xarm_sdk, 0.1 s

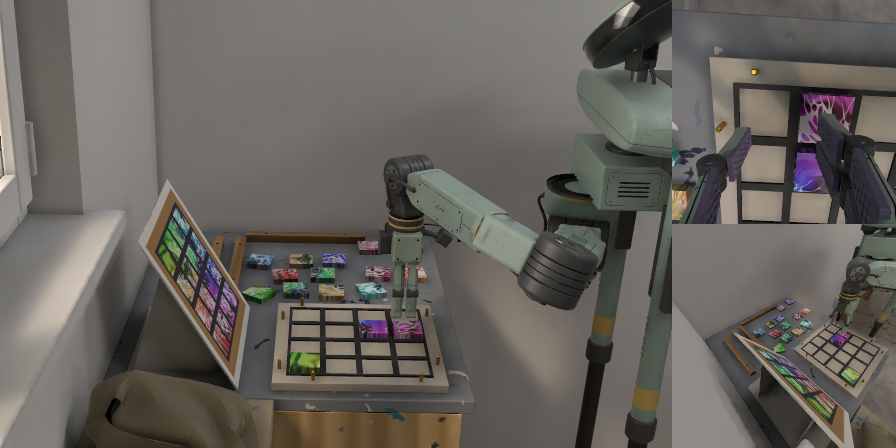R 546 31 65, 0 0 -100, -6 100 0, 58. Base. Camera 707 1609 847, -2 -93 -37, -100 1 3
arm.set_servo_cartesian([545.6, 30.7, 65.1, -179.9, 0.1, -176.7])
arm.set_gripper_position(412)
base.move(0.0, 0.0, 0.0)

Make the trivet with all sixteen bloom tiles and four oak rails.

arm.set_servo_cartesian([564.8, -31.5, 64.1, -179.9, 0.1, -171.7])
base.move(0.0, 0.2, 0.0)
